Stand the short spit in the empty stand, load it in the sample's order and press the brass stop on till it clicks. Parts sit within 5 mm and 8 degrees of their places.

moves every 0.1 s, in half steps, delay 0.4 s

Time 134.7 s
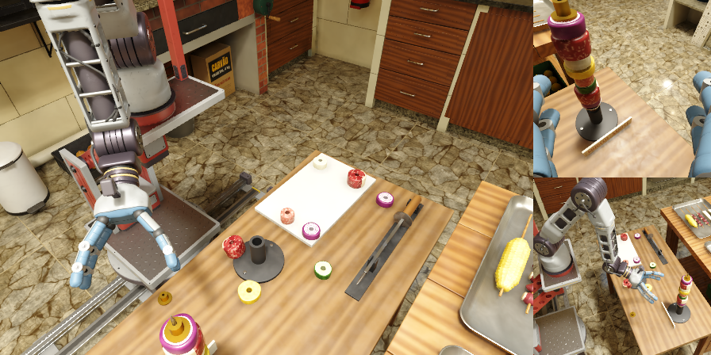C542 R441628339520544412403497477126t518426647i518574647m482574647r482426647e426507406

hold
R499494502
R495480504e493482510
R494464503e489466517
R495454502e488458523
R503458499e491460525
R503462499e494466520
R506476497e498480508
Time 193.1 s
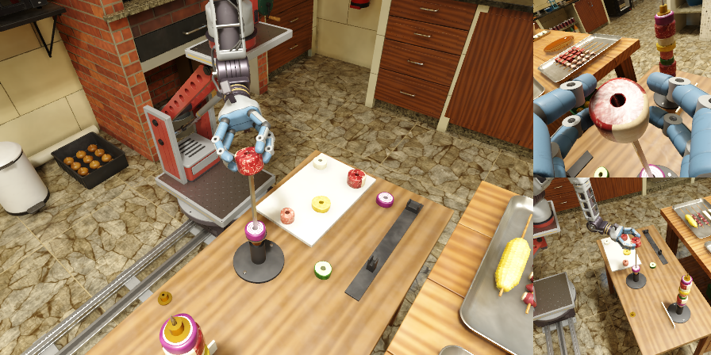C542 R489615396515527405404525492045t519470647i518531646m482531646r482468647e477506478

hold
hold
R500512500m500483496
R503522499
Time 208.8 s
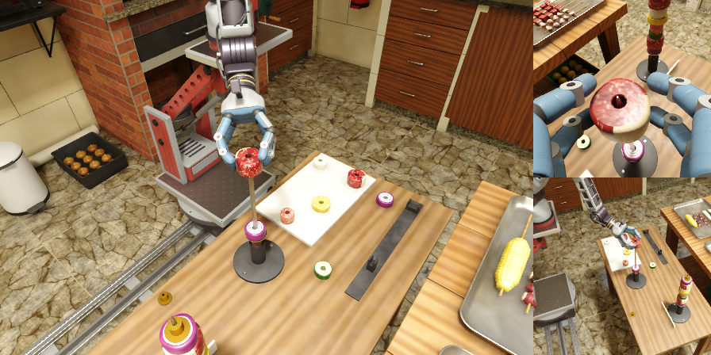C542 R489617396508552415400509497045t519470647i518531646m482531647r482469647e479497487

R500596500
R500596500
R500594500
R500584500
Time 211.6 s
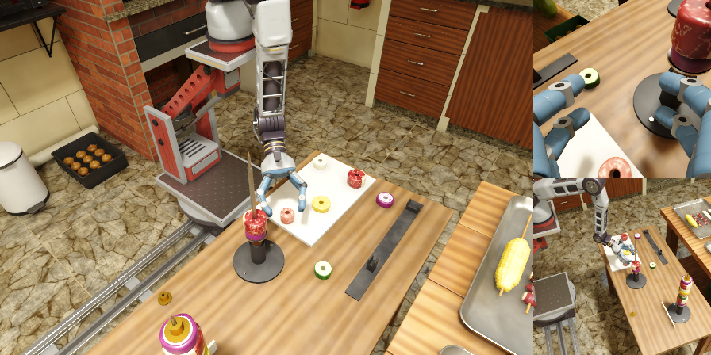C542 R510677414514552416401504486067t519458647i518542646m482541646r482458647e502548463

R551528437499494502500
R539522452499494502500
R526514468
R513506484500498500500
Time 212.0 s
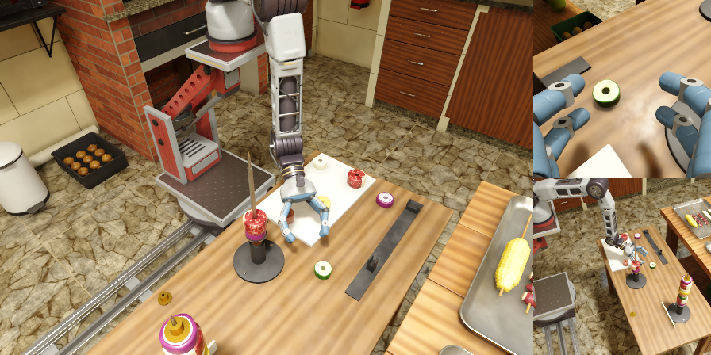C542 R523685399518553417402501480067t519458647i518542646m482542646r482458647e507557463

hold
hold
hold
R501514494t500502500i500498500m500498500r500502500
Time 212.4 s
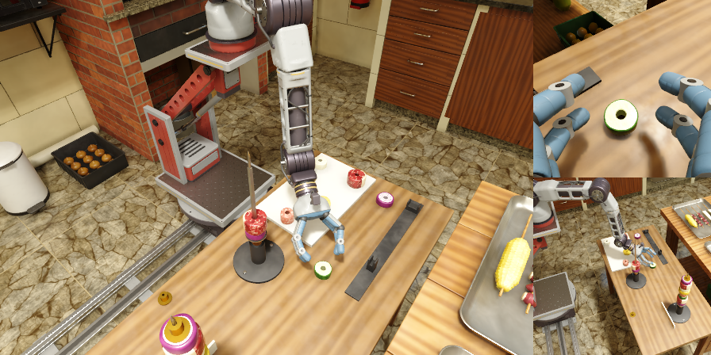C542 R531689389520552417403500477067t519458647i518542646m482542646r482458647e509564463

R503530490t500505500i500495500m500495500r500505500
R504540488t500509500i500491500m500491500r500509500
R504540488t500510500i500489500m500489500r500511500
R504536488t500511500i500488500m500488500r500512500
R504528493t500503500i500497500m500497500r500503500
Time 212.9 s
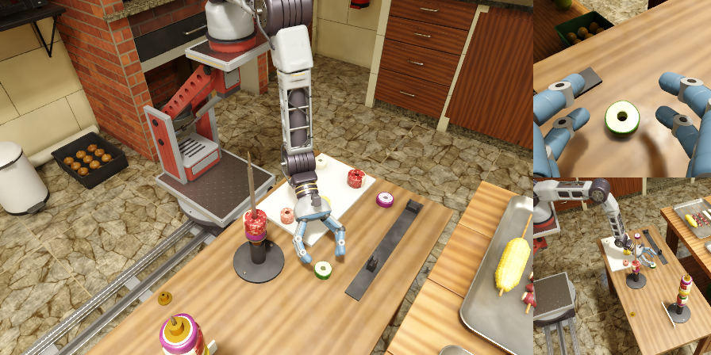C542 R531690389520552417403500477067t519459647i518542646m482542646r482458646e509566463

R502516496t500507498i500491498m500491498r500509498
Rt500503500i500498500m500498500r500502500
Rt500501500i500499500m500499500r500501500
Rt500503499i500496499m500494499r500506499
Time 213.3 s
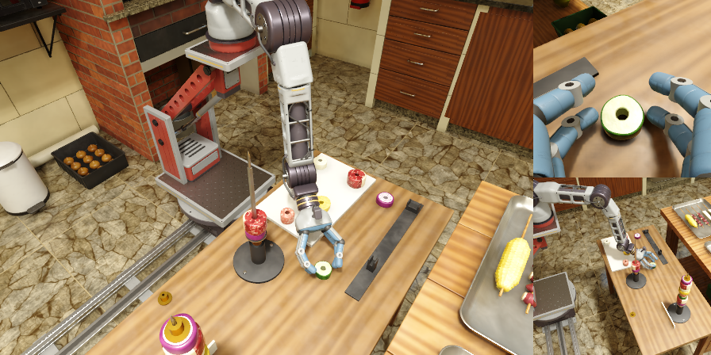C542 R532699386520552417403500477045t519470647i518531647m482531647r482469647e509575462

Rt500507498i500490497m500488497r500512497
Rt500509497i500487496m500485496r500515496
hold
R500496500t500495502i500507503m500498501r500501501
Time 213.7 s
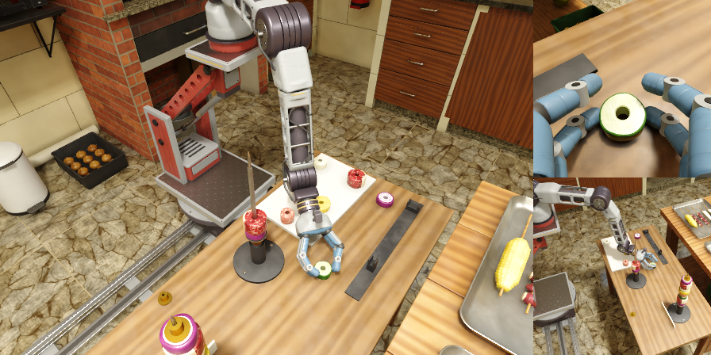C542 R532701386520552417403500477035t519475646i518526646m482528646r482472646e509577463

R500476500i500510504
R497450501
R493426505m500497500r500503500
R488414510502502501500
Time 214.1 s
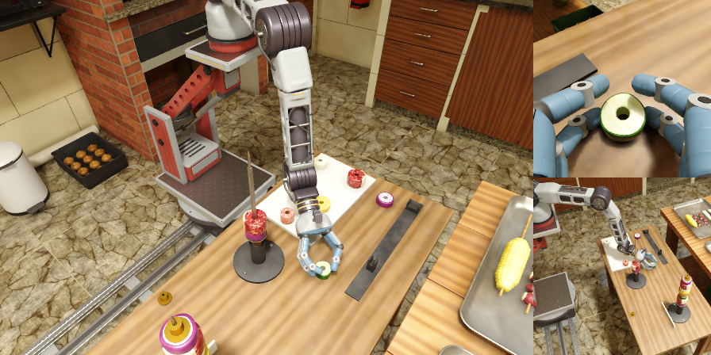C542 R532701386520552417403500477017t519482644i518515643m482526646r482474646e509577463

R479408518502504501500m500496499r500504499
R470408527500506500500
R464408531500506500500m500495499r500505499
R464408531500506500500
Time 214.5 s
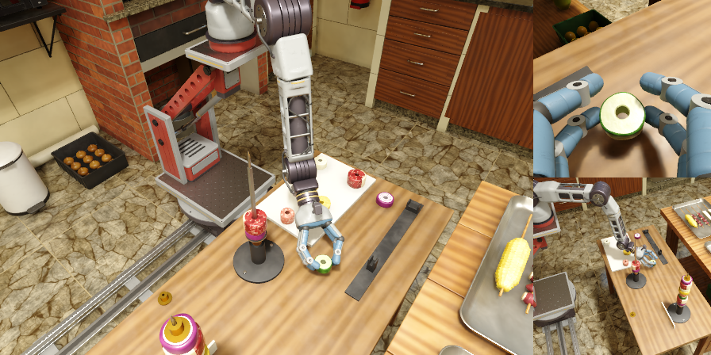C542 R531691386520552417403500477033t519476647i518525647m482527647r482473647e509567462

R463408532500506500500m500495499r500505499
R463408532500506500500m500494499r500506498
R461408531500508500500
R461408531499508502500r500506498
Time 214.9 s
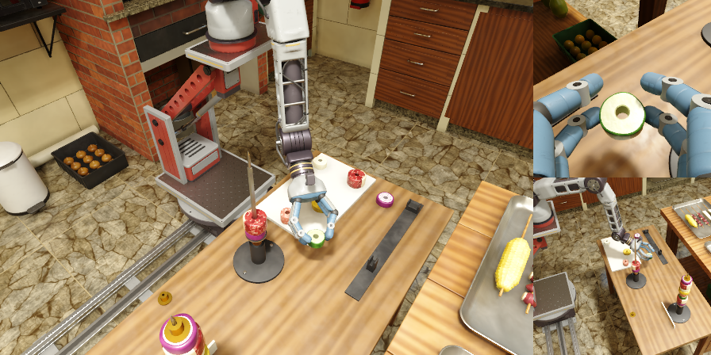C542 R525671392517553417402500480033t519475647i518525647m482527647r482473647e506546465

R459410530499506502500m500493498r500506498
R458410528500506500500
R455410526500506500500r500507499
R451410524500506500500m500493498
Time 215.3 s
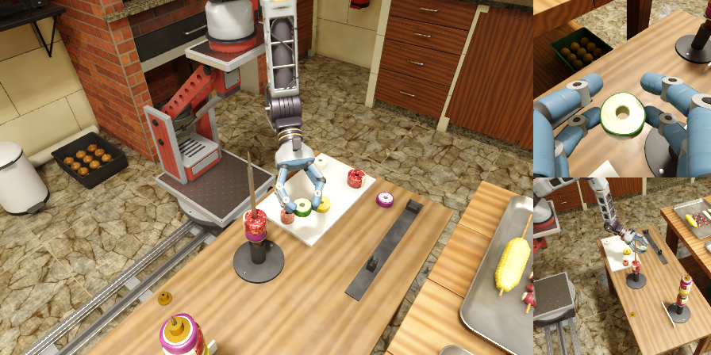C542 R517651399513553416401500485033t519475647i518525647m482527647r482473647e502525471

R447412519500508500500
R444414516500508500500m500493498r500508498
R443418513500506500500
R447428511500504500500m500492498r500509498
